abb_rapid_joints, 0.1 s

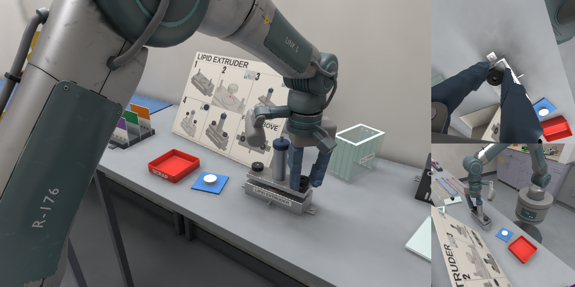R joints 28 32 88 0 59 -48, 558 -279 77, 1 0 -100, -35 94 0, 28. Torso joints 31. Camera -7 -267 473, 84 26 -47, 28 -96 -4
MoveAbsJ [27.9,31.9,88.2,0.2,59.4,-48.3], vmax, fine, tool0;
g_MoveTo 27.9;
Set_torso [31.5];

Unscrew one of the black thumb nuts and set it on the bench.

MoveAbsJ [28.7,31.8,88.3,0.1,59.2,-80.0], vmax, fine, tool0;
g_MoveTo 21.5;
